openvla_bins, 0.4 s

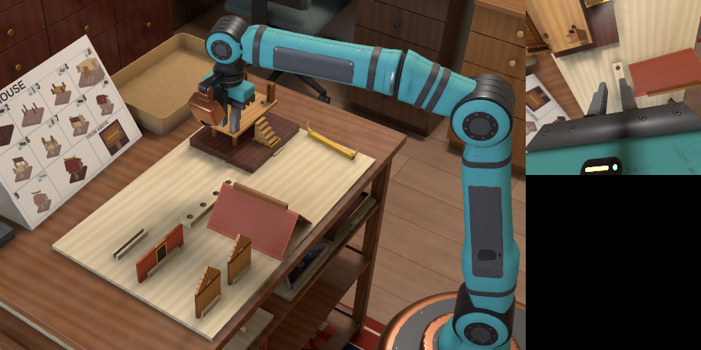R -77 -120 1792, -2 75 66, 83 38 -41, 22. Base. Camera 2116, 2 -76 -64

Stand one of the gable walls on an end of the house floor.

136 182 65 128 128 128 52 128 128 128
